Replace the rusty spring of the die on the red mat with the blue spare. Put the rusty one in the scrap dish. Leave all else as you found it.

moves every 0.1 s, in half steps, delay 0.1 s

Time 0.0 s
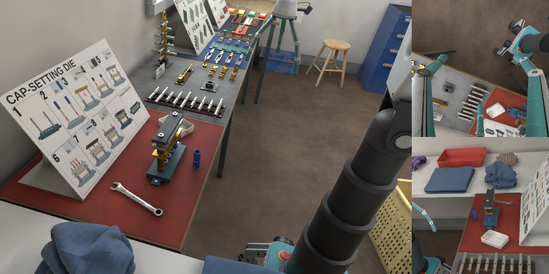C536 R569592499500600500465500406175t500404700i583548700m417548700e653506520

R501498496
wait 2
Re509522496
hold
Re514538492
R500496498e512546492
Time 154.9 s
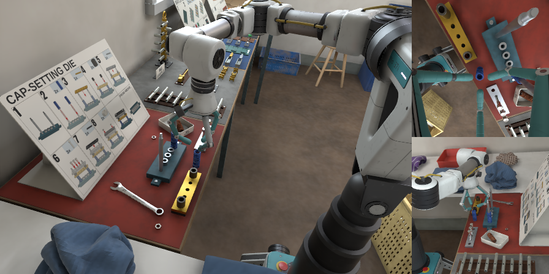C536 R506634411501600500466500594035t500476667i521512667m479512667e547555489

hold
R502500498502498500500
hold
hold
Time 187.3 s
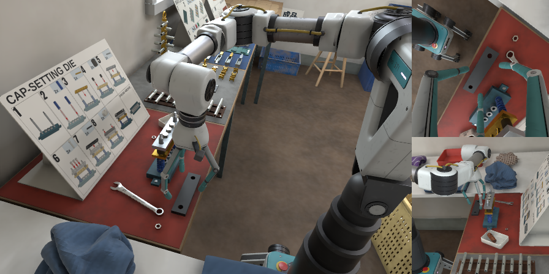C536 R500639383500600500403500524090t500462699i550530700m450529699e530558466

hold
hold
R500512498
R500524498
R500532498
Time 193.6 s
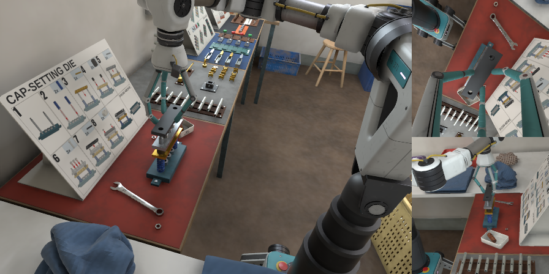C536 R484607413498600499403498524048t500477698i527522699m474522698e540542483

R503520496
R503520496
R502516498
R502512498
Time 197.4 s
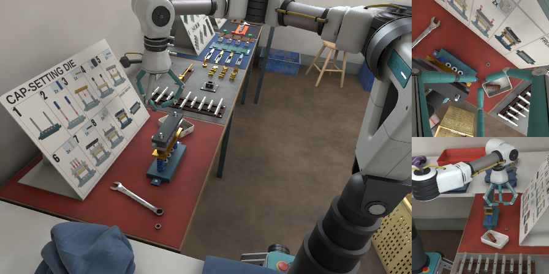C536 R472625437501600499528500596024t500483667i517510667m483510667e545551488

R487610524500554500500m500500501
R494574511t500496502
R500540502
R502520498502502502500
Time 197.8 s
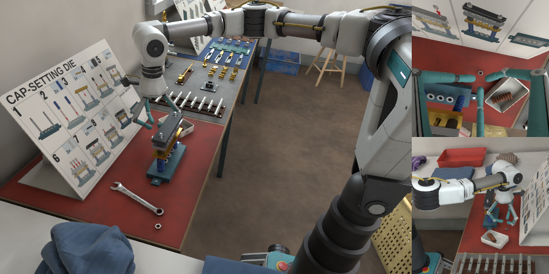C536 R470644441501600499556500583023t500481668i516509667m484509667e545559487

hold
R502504498
hold
hold
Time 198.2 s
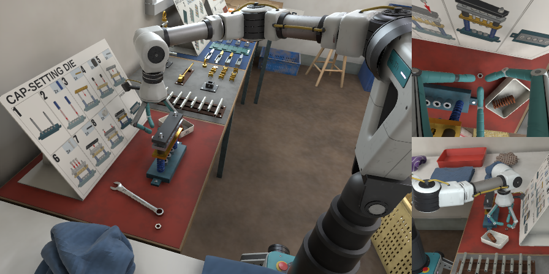C536 R470645441500600500556500583023t500481668i516509667m484509667e545559487

hold
R501508496
R499518496
R499528496
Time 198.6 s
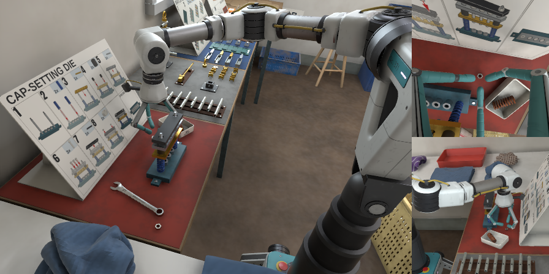C536 R470647441500600500556500583023t500481668i516509667m484509667e545560486

R498528498
R500524498
R500518498
R502514498
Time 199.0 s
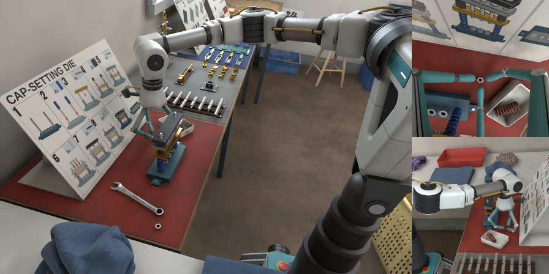C536 R470651441500600500556500583023t500481668i516509667m484509667e545562486

R502508498
hold
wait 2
Rt500505500i496498500m504498500
hold
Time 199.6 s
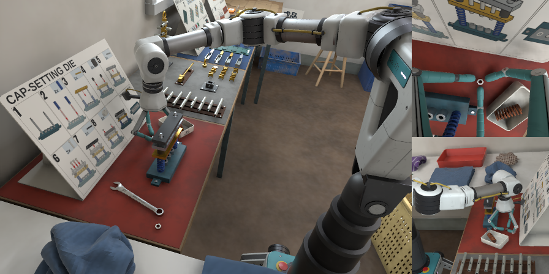C536 R470652441500600500556500583023t500481668i516509668m484509667e545563485

Rt500505500i496498500m504498500
Rt500505500i496498500m504497500
R500498498t500505500i496498500m504497500
Rt500505500i496497500m504498500
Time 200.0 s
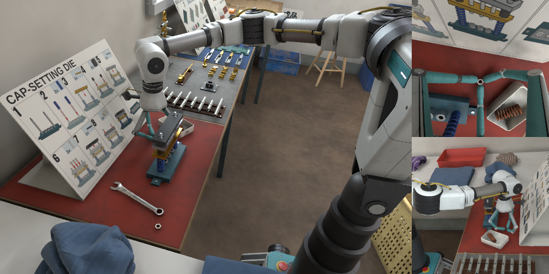C536 R470652441500600500556500583009t500489668i510506668m490505668e545563486

Rt500501499i499499499m501500499
Rt500502497i496498497m504498497
Rt500503497i495497496m506497496
Ri496498498
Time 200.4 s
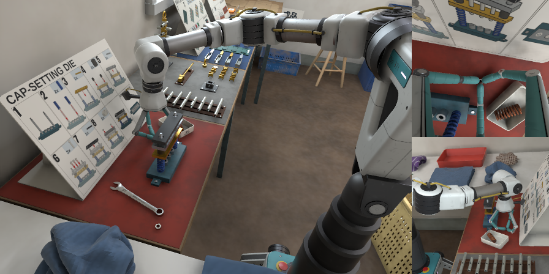C536 R470652441500600500556500583007t500491666i509505667m490505667e545563485

R501494496
R501488496t500503499i495497497m506497497
R503476496i494497497m507496497
R502466498t500505498i493497496m507496496
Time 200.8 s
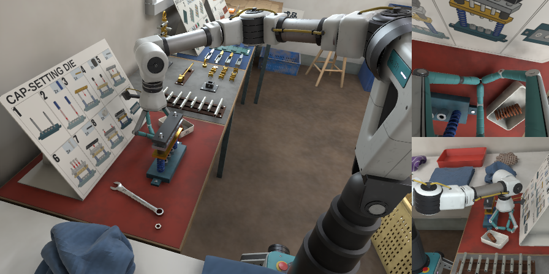C536 R469651441500600500556500583006t500492666i509505667m491505667e545562486

R507446495500488500500
R514420488500468500500t500505497e504458513
R522392480500444500500i493496496
R534370472500422500500
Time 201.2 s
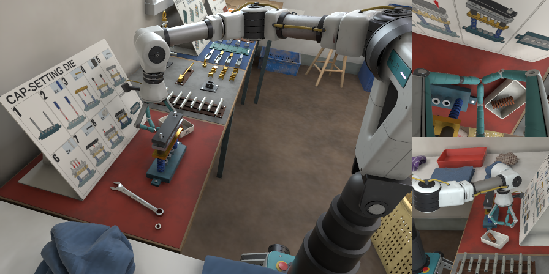C536 R471640440500600500543500590006t500492666i509505667m491505667e546556488

R539364465500404500500t500504498i494497497m506497497
R544366461500392500500t500503498i495497497
R546388460500382498500t500504498i494497497
R551420459500376498500i493496496m507496496
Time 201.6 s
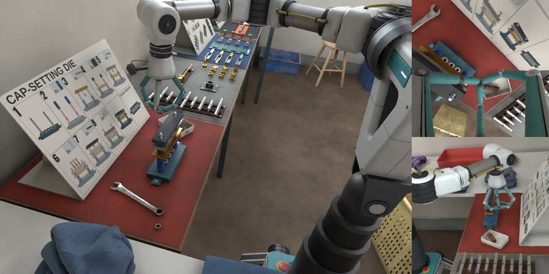C536 R478618434499600500486500599006t500492666i509505667m491505667e547546490

R551452459500376498500t500505497
R548470460500380498500
R539484467500400500500
R529496475500430500500
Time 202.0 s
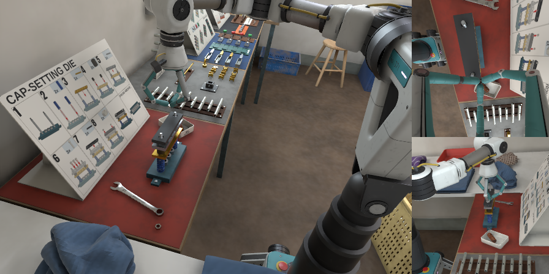C536 R486612427500600500423500563006t500492666i509505667m491505667e548544491

R517506485500458500500
R510506492500478498500t500504498i494497497m506497497
R505504495t500503498i495498497m505497497
hold
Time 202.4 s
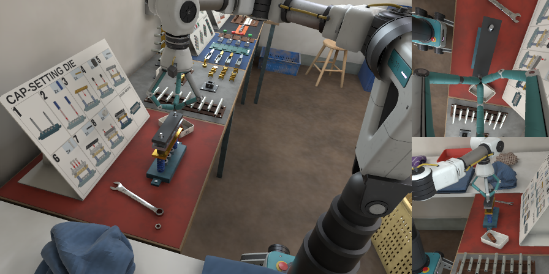C536 R488613426500600500415500552006t500492666i509505667m491505667e548544491

R503500496500498500500
hold
hold
hold
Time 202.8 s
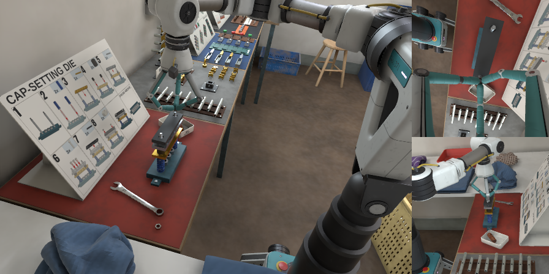C536 R488613426500600500414500551006t500492666i509505667m491505667e548544491

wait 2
R500504498
R500512498
R500516498
R502516498
R503510496
